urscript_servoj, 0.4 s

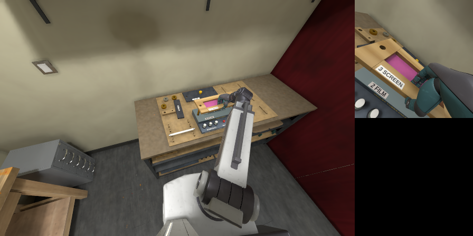R joints 30 93 28 27 -65 -48, 597 -213 1009, 1 -1 -100, 97 22 1, 30, tips 15 24 122, 21 69 123, 4 69 123, -13 69 120, -28 64 108. Torso joints 686. Base. Camera 28 164 1658, 60 -6 -80, -9 -100 0
servoj([0.5196, 1.6146, 0.028, 0.4655, -1.1419, -0.8422])
rq_move(172)
set_thumb([0.015, 0.024, 0.122])
set_index([0.021, 0.069, 0.123])
set_middle([0.004, 0.069, 0.123])
set_ring([-0.013, 0.069, 0.120])
set_little([-0.028, 0.064, 0.108])
set_torso([0.686])
set_base([0.000, 0.000, 0.0000])

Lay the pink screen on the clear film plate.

servoj([0.5211, 1.5994, 0.027, 0.4761, -1.1266, -0.8534])
rq_move(213)
set_thumb([0.016, 0.053, 0.111])
set_index([0.021, 0.051, 0.118])
set_middle([0.004, 0.059, 0.119])
set_ring([-0.012, 0.065, 0.119])
